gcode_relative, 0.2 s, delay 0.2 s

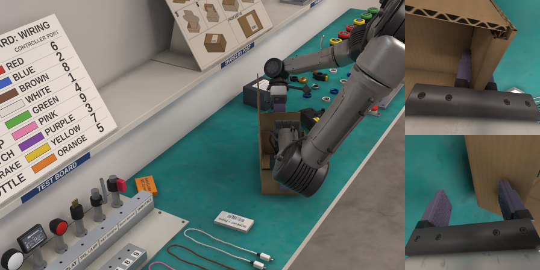R 460 -323 870, -24 61 -75, -28 70 66, 75. L 338 -1 839, 0 -1 -100, -35 94 -1, 9. Base. Camera -33 1323 1816, 37 -78 -51, -91 -40 -5

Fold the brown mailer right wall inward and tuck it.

T1 G91 G1 X-10.6 Y26.8 Z-2.6 A0.1 B-0.1 C-0.3 S70.5
T2 G91 G1 X0.0 Y0.0 Z0.0 A0.0 B0.0 C0.0 S7.5
